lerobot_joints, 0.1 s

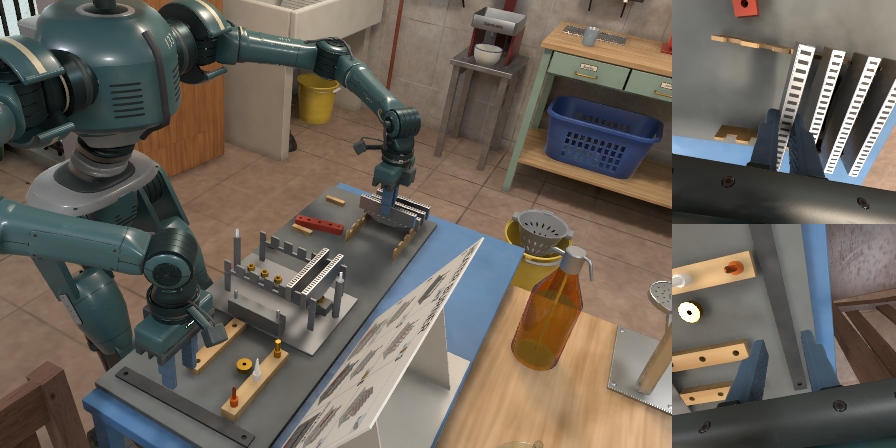R joints 91 59 -103 93 -90 78 -148, 481 -340 95, 0 0 -100, 3 -100 0, 34. L joints 82 44 -90 78 -95 83 31, 541 281 88, 0 0 -100, 6 100 0, 11. Torso joints 393. Base. Camera 901 -760 759, -35 75 -56, 87 48 10
{"right_j1.pos": 90.9, "right_j2.pos": 59.1, "right_j3.pos": -103.0, "right_j4.pos": 92.8, "right_j5.pos": -90.2, "right_j6.pos": 78.0, "right_j7.pos": -148.0, "right_grip.pos": 30, "left_j1.pos": 81.6, "left_j2.pos": 44.5, "left_j3.pos": -89.8, "left_j4.pos": 78.3, "left_j5.pos": -94.7, "left_j6.pos": 82.9, "left_j7.pos": 30.9, "left_grip.pos": 10, "t1.pos": 392.9, "forward.pos": 0.0, "left.pos": 0.0, "turn_left.pos": 0.0}

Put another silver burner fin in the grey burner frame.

{"right_j1.pos": 90.9, "right_j2.pos": 59.1, "right_j3.pos": -103.0, "right_j4.pos": 92.7, "right_j5.pos": -90.1, "right_j6.pos": 78.0, "right_j7.pos": -148.1, "right_grip.pos": 30, "left_j1.pos": 84.5, "left_j2.pos": 43.4, "left_j3.pos": -89.0, "left_j4.pos": 80.6, "left_j5.pos": -93.7, "left_j6.pos": 86.7, "left_j7.pos": 26.1, "left_grip.pos": 0, "t1.pos": 392.9, "forward.pos": 0.0, "left.pos": 0.0, "turn_left.pos": 0.0}
